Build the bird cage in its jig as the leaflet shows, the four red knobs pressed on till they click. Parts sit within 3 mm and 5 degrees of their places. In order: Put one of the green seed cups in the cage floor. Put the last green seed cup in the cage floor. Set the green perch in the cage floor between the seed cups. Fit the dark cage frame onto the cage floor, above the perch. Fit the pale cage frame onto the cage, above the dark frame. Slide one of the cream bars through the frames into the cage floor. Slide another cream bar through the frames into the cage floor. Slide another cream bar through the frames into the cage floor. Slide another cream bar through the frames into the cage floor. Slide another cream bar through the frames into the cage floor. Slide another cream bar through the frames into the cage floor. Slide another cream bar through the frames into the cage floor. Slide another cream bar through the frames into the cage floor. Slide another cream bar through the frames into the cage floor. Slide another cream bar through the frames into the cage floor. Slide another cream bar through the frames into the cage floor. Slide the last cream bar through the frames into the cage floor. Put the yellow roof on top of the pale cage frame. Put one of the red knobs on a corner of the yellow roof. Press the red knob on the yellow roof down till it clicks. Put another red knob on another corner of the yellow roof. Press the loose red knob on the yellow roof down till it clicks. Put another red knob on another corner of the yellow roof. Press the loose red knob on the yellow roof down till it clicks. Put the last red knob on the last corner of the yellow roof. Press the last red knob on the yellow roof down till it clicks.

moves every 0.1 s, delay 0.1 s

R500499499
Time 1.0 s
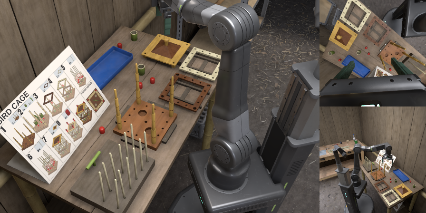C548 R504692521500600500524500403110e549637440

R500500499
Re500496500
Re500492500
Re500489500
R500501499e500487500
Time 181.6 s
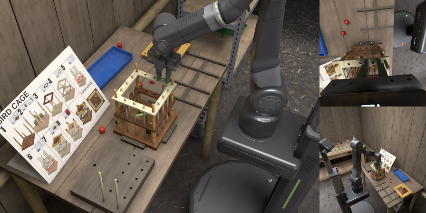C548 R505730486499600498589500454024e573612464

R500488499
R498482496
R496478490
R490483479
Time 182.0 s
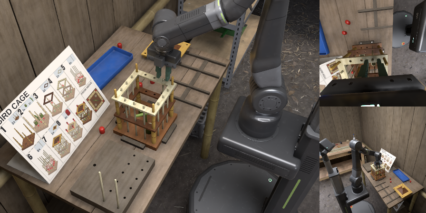C548 R505725485499600498589500454024e576611463

R484490468
R480496459
R478496454
R477496453
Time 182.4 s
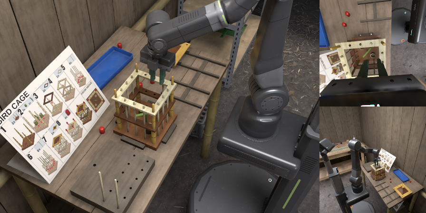C548 R498720472499600499589500454024e576611460

R477496452
R477496452500500500500
R477496452
R477496453
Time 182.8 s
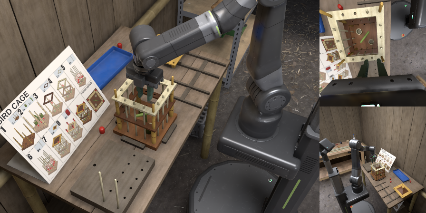C548 R488718451499600500589500454024e569613455

R477496453
R477496453
R477496453
R477496453
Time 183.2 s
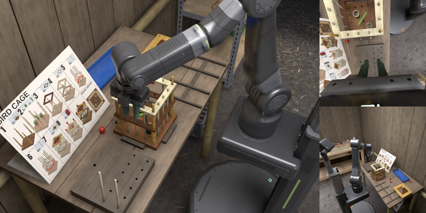C548 R478716430500600500589500454024e559617447

R477496453
R478496453500500500500
R478496454
R478497455
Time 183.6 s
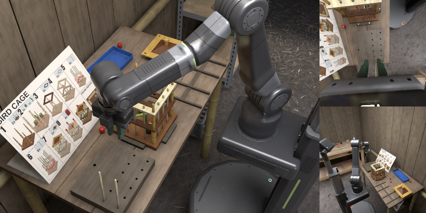C548 R467715409500600500589500454024e550623436

R479501457
R483512465
R488522475
R494527487
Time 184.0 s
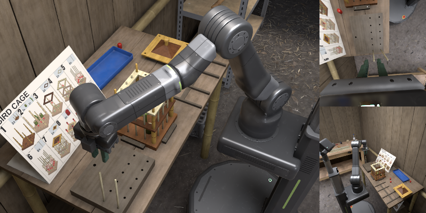C548 R458717390500600500589500454024e540632425

R499527495
R500521499
R501513500
R501506501
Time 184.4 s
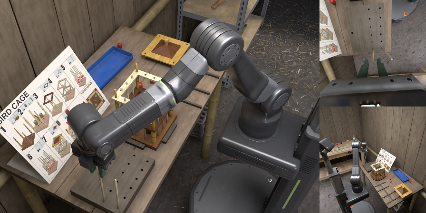C548 R456728386500600500589500454024e536636421

R501502501
hold
hold
hold
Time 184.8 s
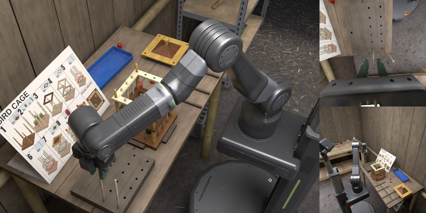C548 R456730386500600500589500454024e535637421

hold
R502498501
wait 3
R501499501500499500475
hold
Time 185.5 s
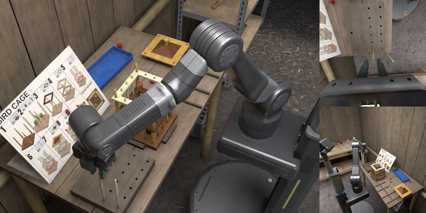C548 R456729386500600500589500454024e536636421

R501499501500500500500
hold
hold
hold
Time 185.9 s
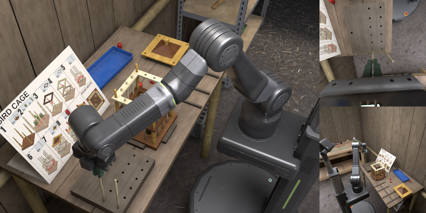C548 R456729386500600500589500454005e536636421

R501497500
R501491500
R501483501
R501475501
R502467502
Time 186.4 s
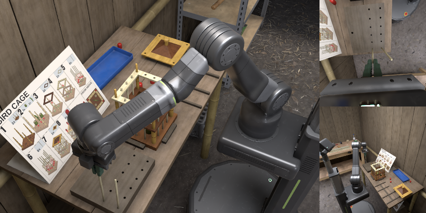C548 R456726386500600500589500455005e537635422

R503459505
R505454511
R508452518
R511456526
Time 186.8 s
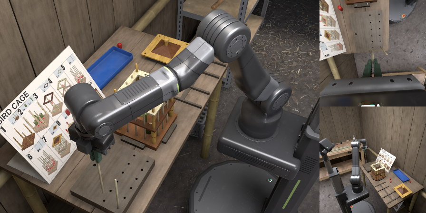C548 R457709389500600500589500455005e541631425

R514462535
R516469541
R518475545501500499500
R519480548
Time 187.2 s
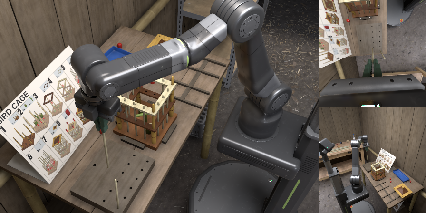C548 R463692403500600500589500455005e549623435

R520483549
R520484549
R520484549
R520484549
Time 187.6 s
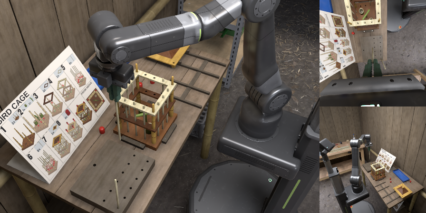C548 R471684424500600500589500455005e560616446

R520484549501500500500
R519484549
R519484549
R520484549
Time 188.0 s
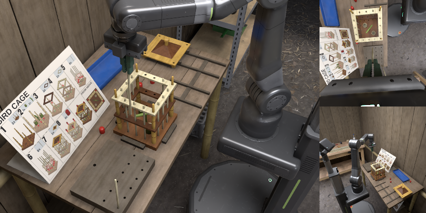C548 R479678445500600500589500455005e571613455

R520484549
R519484549
R519484549502500499500
R519487547
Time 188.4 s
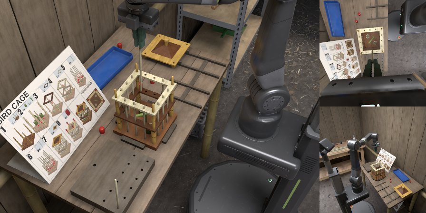C548 R487671467500600500589500455005e579611460

R517493542
R513504534
R509517524
R505522513
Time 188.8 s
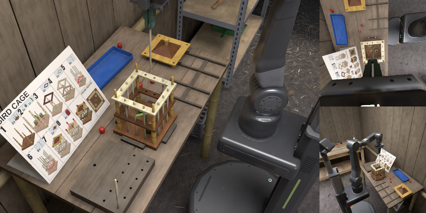C548 R494668485501600501589500455005e583610462

R503518505
R501510501
hold
R501501500
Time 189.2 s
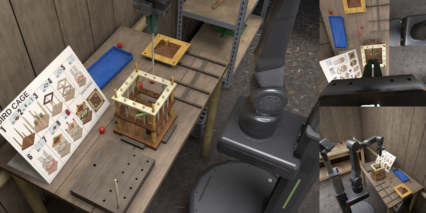C548 R495676489501600502589500455005e584610462

R501500500
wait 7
R500500500
hold
hold
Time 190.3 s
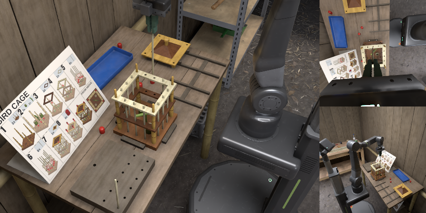C548 R495676489501600502589500455005e583610462

R501500499
hold
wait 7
R502502503
R503505504
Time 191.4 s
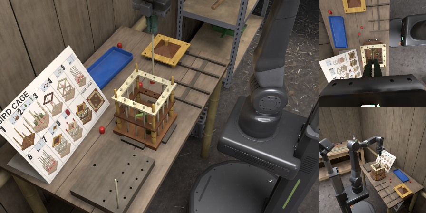C548 R495676488501600502589500455005e583610462

R503508503
R502509502
R501508501
R501508500
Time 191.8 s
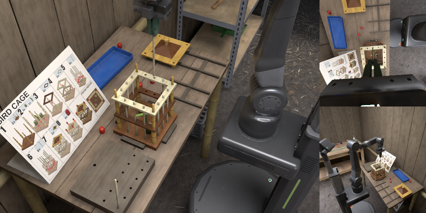C548 R496680490501600502589500455005e584610462

R501509500
R501513500
R501521500
R500528500
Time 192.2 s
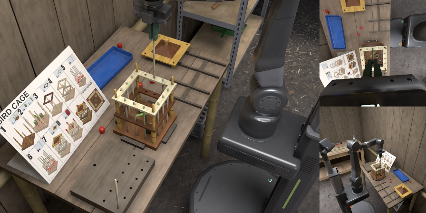C548 R496685490501600502589500455005e583610463

R500532500499500500500
R501532500
R501527500500500500500
R501522500
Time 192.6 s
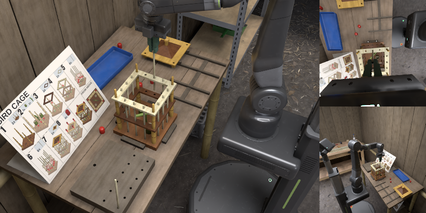C548 R496699490502600501589499455005e580611463

R501519500
R500520500
R500525500
R501531500
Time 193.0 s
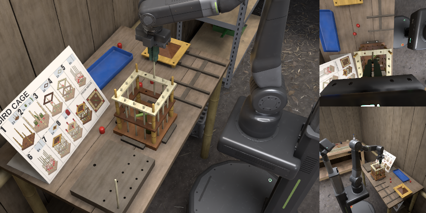C548 R496709490501600501589499455005e576611463

R501533500
R501531500
R501525500
R500518500
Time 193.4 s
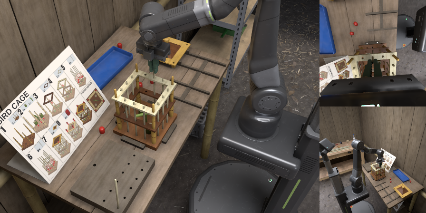C548 R496723490502600501589499455005e569613464

R501512500
R501508500
R501507500
R501506500
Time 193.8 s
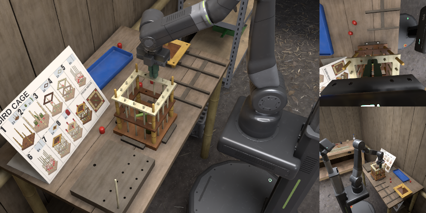C548 R496728490501600501589499455005e566614465

R501504500
hold
hold
R501500500500500500519
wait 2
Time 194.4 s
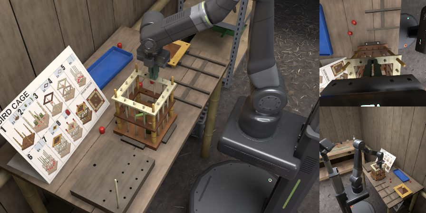C548 R496729490501600501589499455005e565614465

hold
R500500500
hold
R501497500
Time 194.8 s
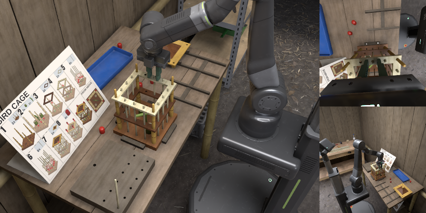C548 R496730490501600501589499455024e564614465

R501491500
R500484497
R499479492
R496480483
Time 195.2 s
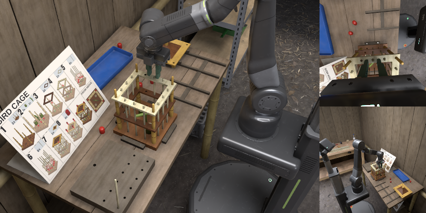C548 R496726489501600501589499455024e567613464

R493487470
R490493459
R488495452
R487496448
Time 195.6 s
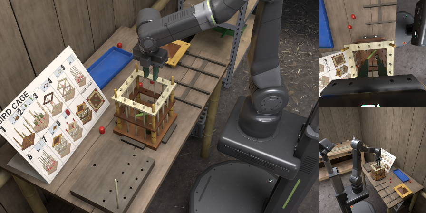C548 R493720477501600502589500455024e570613461

R487496447
R487496448499500501500
R488496448
R487496448
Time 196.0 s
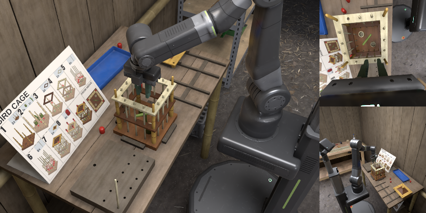C548 R487718454501600502589500455024e567613455

R487496448
R487496448498500500500
R487496448
R487496449
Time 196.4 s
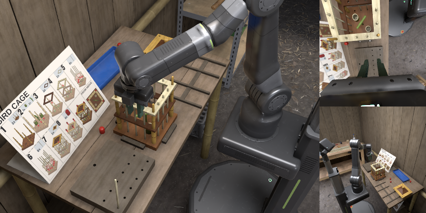C548 R481716431501600501589500455024e562616447

R487496449
R487496449499500501500
R488496449
R488497449
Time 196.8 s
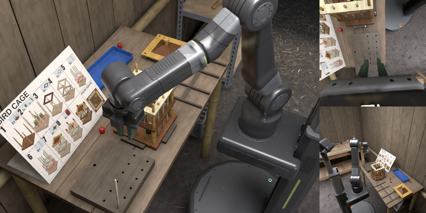C548 R475715408501600501589500455024e555620437

R488498450
R489506456
R492517466
R495525479
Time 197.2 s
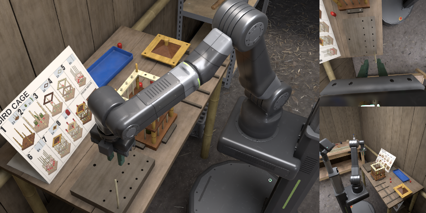C548 R470715386500600501589500455024e548627426

R498528490
R500525497
R501518500
R501510501
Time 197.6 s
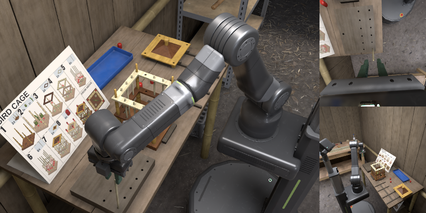C548 R468727380500600500589500455024e544632420

hold
hold
hold
hold
hold
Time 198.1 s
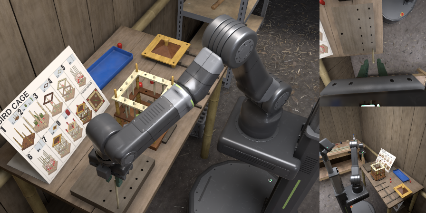C548 R468729380500600500589500455024e543632420

hold
R501499501
hold
hold
R501499501500500500475
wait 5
